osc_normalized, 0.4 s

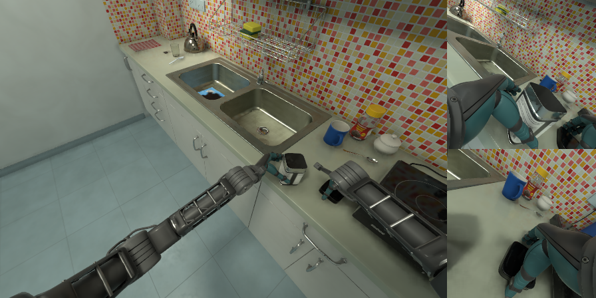R 741 -170 14, 0 0 -100, 91 -41 0, 96, tips 15 -12 123, 21 106 124, 4 105 125, -13 107 122. L 714 22 56, 39 -82 -42, -90 -43 0, 96, tips 15 12 123, 21 -106 124, 4 -106 125, -13 -107 122. Camera 230 36 640, 59 31 -74, 46 -89 0

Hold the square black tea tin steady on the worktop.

[0.004, 0.002, -0.044, 0.000, 0.000, 0.000, -1.00, 0.000, 0.000, 0.000, 0.000, 0.000, 0.000, 0.002, 0.014, -0.001, 0.000, 0.000, 0.000, 0.045, -0.092, -0.013, 0.000, 0.000, 0.000, -1.00, 0.000, 0.000, 0.000, 0.000, 0.000, 0.000, 0.000, 0.000, 0.000, 0.000, 0.000, 0.000]
